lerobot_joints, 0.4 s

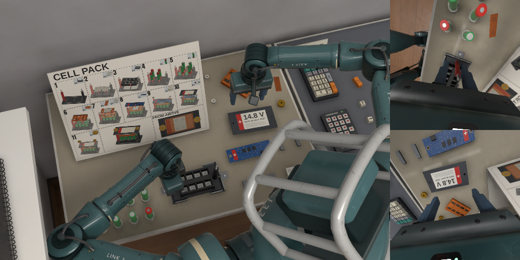R joints 90 34 -105 88 -90 75 -110, 503 -161 917, 0 0 -100, 27 96 0, 78. L joints 66 46 -85 118 70 -87 -22, 373 162 889, 0 1 -100, 100 -6 -1, 30. Torso joints 436. Base. Camera -48 318 2144, 39 -21 -90, -46 -89 2
{"right_j1.pos": 89.6, "right_j2.pos": 33.8, "right_j3.pos": -105.1, "right_j4.pos": 88.3, "right_j5.pos": -89.9, "right_j6.pos": 74.6, "right_j7.pos": -109.8, "right_grip.pos": 71, "left_j1.pos": 66.4, "left_j2.pos": 46.1, "left_j3.pos": -85.1, "left_j4.pos": 117.8, "left_j5.pos": 70.0, "left_j6.pos": -87.2, "left_j7.pos": -22.1, "left_grip.pos": 28, "t1.pos": 436.0, "forward.pos": 0.0, "left.pos": 0.0, "turn_left.pos": 0.0}

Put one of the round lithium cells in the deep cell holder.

{"right_j1.pos": 89.5, "right_j2.pos": 35.9, "right_j3.pos": -104.9, "right_j4.pos": 89.5, "right_j5.pos": -90.3, "right_j6.pos": 74.7, "right_j7.pos": -93.3, "right_grip.pos": 71, "left_j1.pos": 63.7, "left_j2.pos": 61.8, "left_j3.pos": -83.6, "left_j4.pos": 125.6, "left_j5.pos": 70.7, "left_j6.pos": -83.9, "left_j7.pos": -22.9, "left_grip.pos": 27, "t1.pos": 436.0, "forward.pos": -0.3, "left.pos": 0.0, "turn_left.pos": 0.0}
